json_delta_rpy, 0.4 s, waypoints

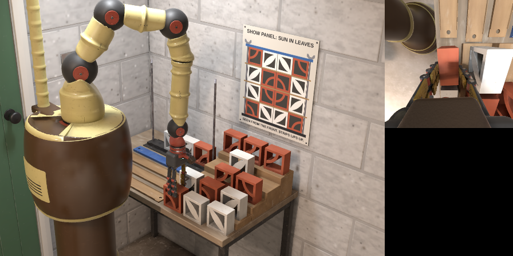R 350 -170 94, 0 0 -100, 99 11 0, 49. Base. Camera -917 -1638 1255, 61 67 -41, 74 -67 1

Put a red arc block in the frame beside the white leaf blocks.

{"arm": {"position": {"x": 0.6, "y": 0.2, "z": 9.8}, "rotation": {"roll": 0.0, "pitch": 0.1, "yaw": 0.0}, "grip": 0.29}, "base": {"forward": 0.2, "left": -0.1, "turn_left": 0.0}}
